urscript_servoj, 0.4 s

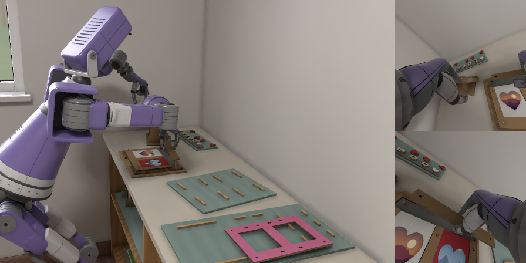R joints 113 -6 -96 88 47 -92 101, 487 162 77, 0 0 -100, 100 -9 0, 17, tips 15 24 125, 15 69 125, 6 43 72, -10 40 65. L joints 105 96 -52 135 76 -86 59, 397 362 253, 0 0 -100, -94 -34 0, 20, tips 15 -22 124, 15 -72 125, 7 -44 74, -10 -40 66. Torso joints 383. Base. Camera -13 -1449 661, 35 89 -29, 93 -35 4
servoj([1.9667, -0.1046, -1.6752, 1.5439, 0.8187, -1.6052, 1.7704]) # right
rq_move(210) # right
set_thumb([0.015, 0.024, 0.125]) # right
set_index([0.015, 0.069, 0.125]) # right
set_middle([0.006, 0.043, 0.072]) # right
set_ring([-0.010, 0.040, 0.065]) # right
servoj([1.8407, 1.6755, -0.9156, 2.3621, 1.3192, -1.5026, 1.0265]) # left
rq_move(201) # left
set_thumb([0.015, -0.022, 0.124]) # left
set_index([0.015, -0.072, 0.125]) # left
set_middle([0.007, -0.044, 0.074]) # left
set_ring([-0.010, -0.040, 0.066]) # left
set_torso([0.383])
set_base([0.000, 0.000, 0.0000])

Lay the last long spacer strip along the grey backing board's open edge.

servoj([1.8458, -0.1628, -1.6115, 1.4497, 0.6886, -1.5804, 1.6371]) # right
rq_move(219) # right
set_thumb([0.015, 0.026, 0.124]) # right
set_index([0.015, 0.066, 0.126]) # right
servoj([1.8389, 1.6771, -0.9186, 2.3627, 1.3177, -1.4984, 1.0272]) # left
set_ring([-0.010, -0.040, 0.065]) # left
set_base([0.000, 0.000, 0.0002])
